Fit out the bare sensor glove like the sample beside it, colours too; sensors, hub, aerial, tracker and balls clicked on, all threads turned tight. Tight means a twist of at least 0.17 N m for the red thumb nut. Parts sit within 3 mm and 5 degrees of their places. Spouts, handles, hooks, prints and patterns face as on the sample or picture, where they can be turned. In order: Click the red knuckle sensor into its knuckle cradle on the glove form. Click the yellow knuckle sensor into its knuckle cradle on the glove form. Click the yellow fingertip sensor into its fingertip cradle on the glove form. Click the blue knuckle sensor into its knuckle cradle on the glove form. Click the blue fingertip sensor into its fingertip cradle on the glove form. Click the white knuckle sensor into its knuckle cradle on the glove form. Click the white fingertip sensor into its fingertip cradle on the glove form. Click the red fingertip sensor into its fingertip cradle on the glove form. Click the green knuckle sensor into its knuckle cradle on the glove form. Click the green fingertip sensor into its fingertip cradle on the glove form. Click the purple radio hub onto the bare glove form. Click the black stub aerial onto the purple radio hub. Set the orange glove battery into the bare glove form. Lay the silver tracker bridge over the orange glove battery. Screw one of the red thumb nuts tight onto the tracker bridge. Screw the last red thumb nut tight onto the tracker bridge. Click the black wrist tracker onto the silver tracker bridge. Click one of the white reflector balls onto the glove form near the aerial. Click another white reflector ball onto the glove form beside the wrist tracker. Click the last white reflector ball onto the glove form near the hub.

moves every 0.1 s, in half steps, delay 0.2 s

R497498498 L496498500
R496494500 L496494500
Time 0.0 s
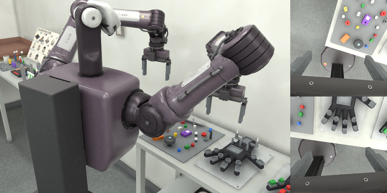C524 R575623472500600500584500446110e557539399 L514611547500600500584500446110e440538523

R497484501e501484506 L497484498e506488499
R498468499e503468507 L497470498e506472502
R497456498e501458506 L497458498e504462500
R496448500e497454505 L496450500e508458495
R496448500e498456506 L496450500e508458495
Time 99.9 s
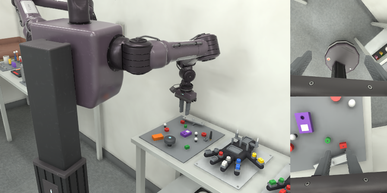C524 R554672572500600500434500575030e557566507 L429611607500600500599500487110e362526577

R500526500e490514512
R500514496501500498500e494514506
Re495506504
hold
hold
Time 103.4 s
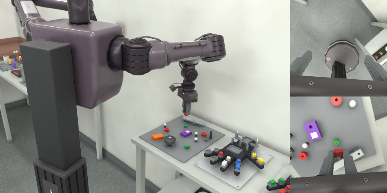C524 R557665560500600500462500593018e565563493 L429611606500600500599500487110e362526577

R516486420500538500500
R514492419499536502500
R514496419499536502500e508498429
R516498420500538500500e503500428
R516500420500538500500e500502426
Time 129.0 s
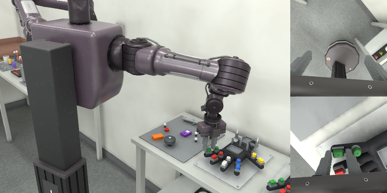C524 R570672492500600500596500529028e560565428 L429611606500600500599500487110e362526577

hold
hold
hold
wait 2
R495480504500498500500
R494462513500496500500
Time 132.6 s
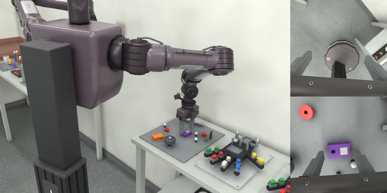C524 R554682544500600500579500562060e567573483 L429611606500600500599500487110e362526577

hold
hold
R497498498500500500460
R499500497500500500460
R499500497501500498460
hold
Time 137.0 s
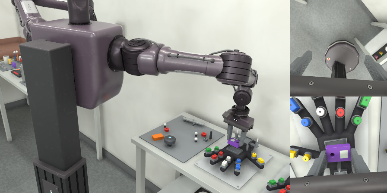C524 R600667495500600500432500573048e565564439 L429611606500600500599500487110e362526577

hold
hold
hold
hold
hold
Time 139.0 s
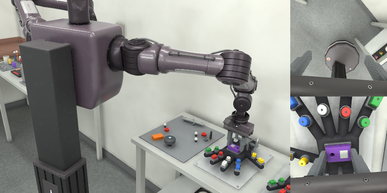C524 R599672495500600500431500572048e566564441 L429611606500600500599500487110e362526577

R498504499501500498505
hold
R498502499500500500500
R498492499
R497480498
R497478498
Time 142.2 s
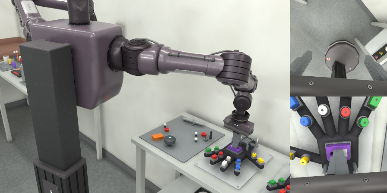C524 R599671495500600500431500572000e566564440 L429611606500600500599500487110e362526577

R483460530503518499500
R473468549500528500500
R467478567500534500500
R465488577500534500523
R462496578500536500500
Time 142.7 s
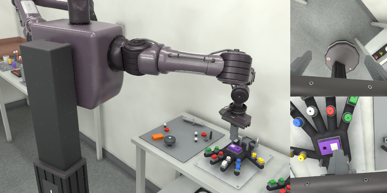C524 R596663504500600500445500583000e567563444 L429611606500600500599500487110e362526577

R462498578500536500500
R464502574500536500500
R466508568500534500500
R471518555502530501500
R480526539502524501500
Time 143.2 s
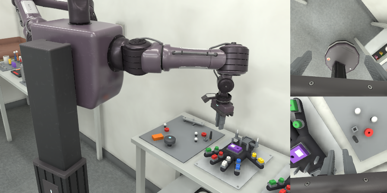C524 R586663525500600500476500597023e570563461 L429611606500600500599500487110e362526577

R489528517
R497524505501504498500
R499514497
hold
hold
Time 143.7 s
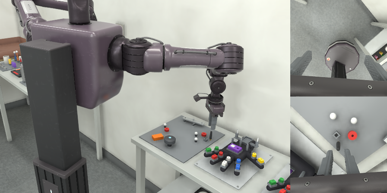C524 R582670532500600500490500600023e570566467 L429611606500600500599500487110e362526577

hold
R500518500
R500540500
R498548499
R498544499
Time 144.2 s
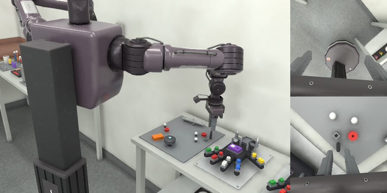C524 R582673532500600500490500600023e570567469 L429611606500600500599500487110e362526577

R499534497
R498522496
R497510498
hold
hold
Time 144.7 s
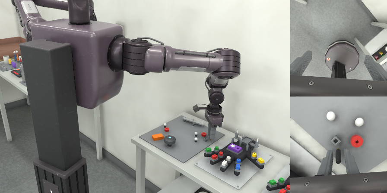C524 R582683532500600500490500600023e570571472 L429611606500600500599500487110e362526577

R498498499500500500477
hold
hold
hold
hold
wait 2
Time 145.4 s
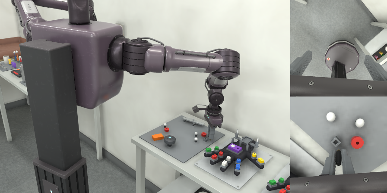C524 R582683532500600500490500600011e569571472 L429611606500600500599500487110e362526577

hold
R499478497500502500500
R499456497500506500500
R502438494500514500500
R504430486500522500500
R512426470500528500500
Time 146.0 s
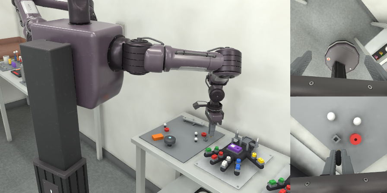C524 R583675532500600500496500600010e570568468 L429611606500600500599500487110e362526577

R520428454500532500500
R529442433499534502500
R536460414499534502500
R542480406500534500500
R542496406500534500500
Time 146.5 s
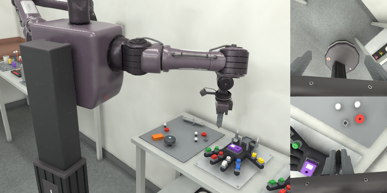C524 R590658517500600500526500597010e569564450 L429611606500600500599500487110e362526577

R539506413500532500500
R533510426500530500500
R525518442498524499500
R518526461498518499500
R507528481500510500500
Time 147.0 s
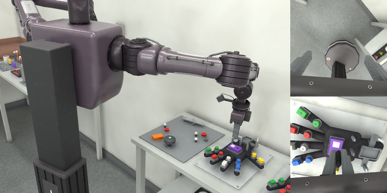C524 R600660495500600500553500585010e564565436 L429611606500600500599500487110e362526577

R500524493
R498512499
hold
hold
R496502500
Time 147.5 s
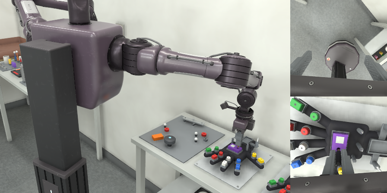C524 R602666493500600500556500583010e564565436 L429611606500600500599500487110e362526577

R496506500
R497508501
R498510499
R498512499
R496512500
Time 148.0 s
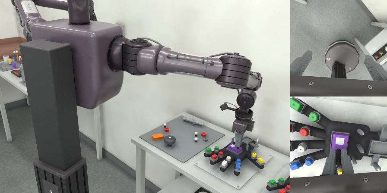C524 R601668493500600500556500583010e565566437 L429611606500600500599500487110e362526577

R496506500
hold
hold
R498506499
R498510499
R498506499
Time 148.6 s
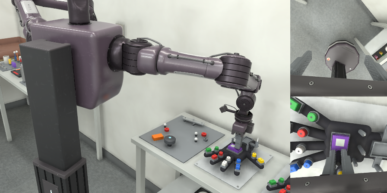C524 R601670493500600500556500583010e565566438 L429611606500600500599500487110e362526577

R498500499
hold
hold
hold
R497500498501500498510
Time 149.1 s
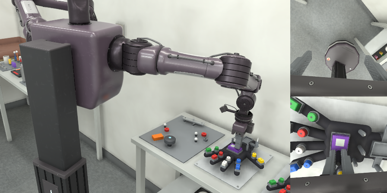C524 R601670493500600500556500583010e565566438 L429611606500600500599500487110e363526577

R498500499500500500509
hold
hold
hold
R496496500
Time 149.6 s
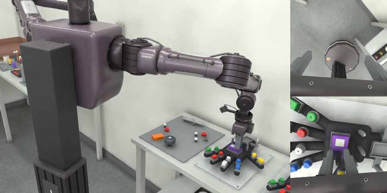C524 R602670493500600500556500583020e565566438 L430611606500600500599500487110e362526577

hold
hold
R498498499
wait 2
R497478498
R496456500
R494442501501502498500
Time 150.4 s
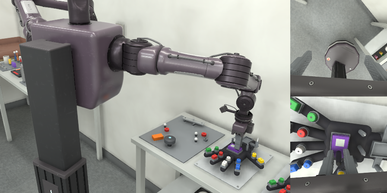C524 R601669493500600500556500583019e565566437 L430611606500600500599500487110e362526577

R486440503500504500500
R461452520500508500500
R433470533500512500540
R416482541500516500540
R410490544500518500540
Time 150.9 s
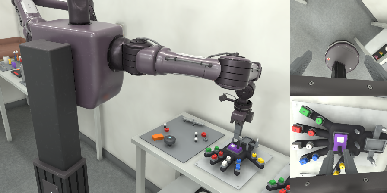C524 R595656496500600500560500580019e563564433 L429611606500600500599500487110e362526577

R406494546500518500540
R406496546500516500540e516496534
R406498546499518502535e518494542
R406498546501518503500e519494552 Le504498500
R406498546502518501500
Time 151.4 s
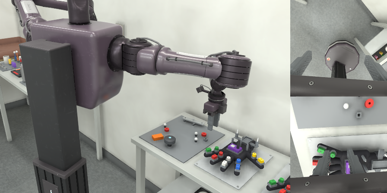C524 R571654508501600500572499569049e566564440 L429611606500600500599500487110e363525577

R409498546500518500500
R405502544499518502500
R406504546502518501500
R407512545500518500500e509500596
R410520544500518500500
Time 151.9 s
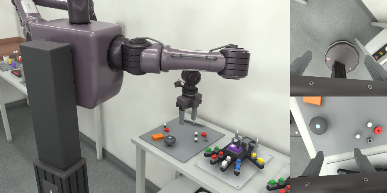C524 R545654521500600500583500556063e570564458 L429611606500600500599500487110e363525577

R415534543500518500500
R423546538502518501500
R442556527502516501500
R461560516502514501500
R480556509502510501500
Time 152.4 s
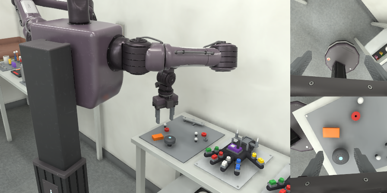C524 R522664533501600500591500541063e568570484 L429611607500600500599500487110e362525577

R492550502500508500500
R498538499
R499526497
R501512498502500501500
hold
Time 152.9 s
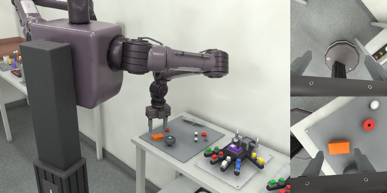C524 R518677535501600500594500534063e565577488 L429611606500600500599500487110e362525577

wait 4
R499500497
hold
hold
hold
R501514498e497500508
R501528498
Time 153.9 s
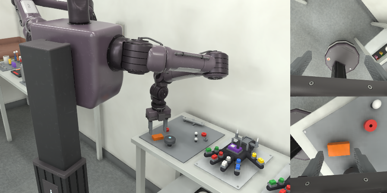C524 R518678535500600500594500534063e565577488 L429611606500600500599500487110e362525577

R501528498
R499520497
R499510497
hold
hold
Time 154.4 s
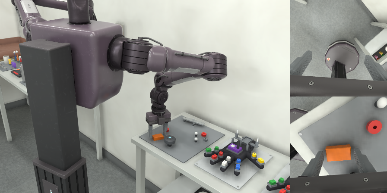C524 R518684535500600500594500534063e564579489 L429611606500600500599500487110e362525577

R501500498500500500460
R501500498500500500460
R499498497500500500460
R499498497500500500460
R498498499500500500490
R498498499500500500490
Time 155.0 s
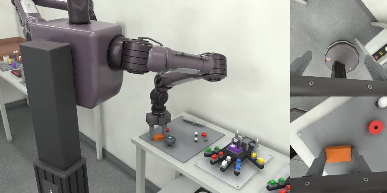C524 R518685535500600500594500534050e564579489 L429611606500600500599500487110e362525577

R501498498500500500490
R501500498
hold
hold
hold
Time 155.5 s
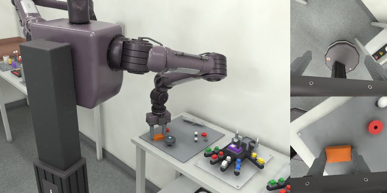C524 R518685535500600500594500534050e564579489 L429611606500600500599500487110e362525577

hold
R499478497
R501454498500498500500
R509440497500496500500
R519434493500494500500
R535432489500492500500
R555434485500490500500e515458450
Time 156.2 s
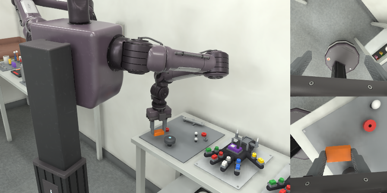C524 R520675535500600500593500536050e567574485 L429611606500600500599500487110e362525577

R575446479500490500500e515460436 Le504504505
R591460478500490500500
R599472476500490500500
R603482476501490498500
R604490475501490498500
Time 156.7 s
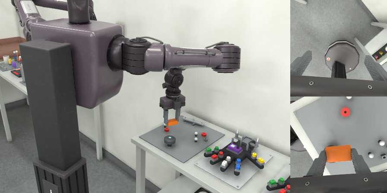C524 R539660531500600500589500545050e570565466 L429611606500600500599500487110e362526577

R604496475498488499500
R602498475498488499500
R601498477501490498500
R603498476501490498500e500492486
R602498475500488500500
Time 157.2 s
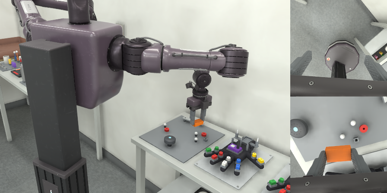C524 R568658524500600500584500554050e569564454 L429611606500600500599500487110e362526577

R602498475501488498500
R602498475499490497500
R602498475499490497500
R598500477500490500500
R587510480500490500500
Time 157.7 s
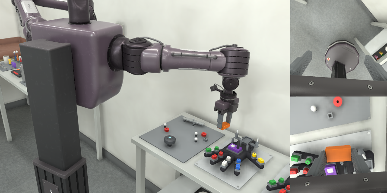C524 R597658518500600500578500562050e569563455 L429611606500600500599500487110e362526577

R573520483499490497500e506506547
R549530486499492497500e500510540
R527536491501496498500e503512535
R508534495501498498500e501512524
R500524500e501512517
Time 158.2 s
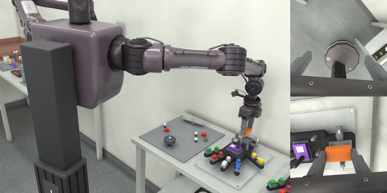C524 R618664513500600500573500569050e570566464 L430611606500600500599500487110e362526577

R497512498
hold
hold
hold
hold
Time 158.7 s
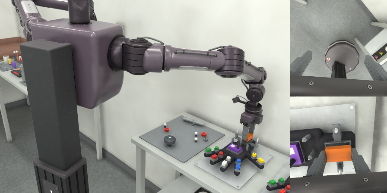C524 R618669513500600500572500569050e570567465 L429611606500600500599500487110e362526577

hold
R496498500
hold
R496496500
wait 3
R497504501
R497510501
R498514499
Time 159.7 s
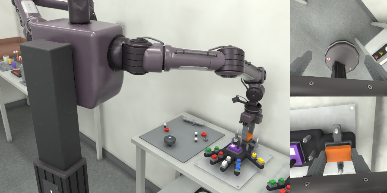C524 R618669513500600500572500569050e570567465 L429611606500600500599500487110e362526577

R497516498
R496518500
R497516498
R497510498
R497502498
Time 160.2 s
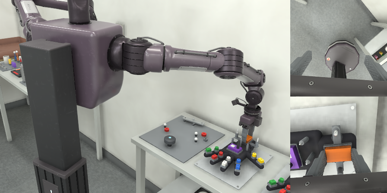C524 R618673513500600500572500569050e570569468 L429611606500600500599500487110e362526577

R497500498
hold
hold
hold
R497500498500500500510
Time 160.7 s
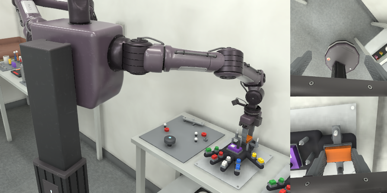C524 R618673513500600500572500569050e570569467 L429611606500600500599500487110e362526577

R497500498500500500508
hold
hold
hold
hold
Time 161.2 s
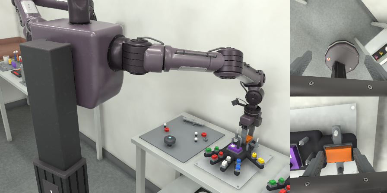C524 R618673513500600500572500569060e570569467 L429611606500600500599500487110e362526577

hold
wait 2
R497478501
R493458503500498500500
R484448514
R472450529500496500500
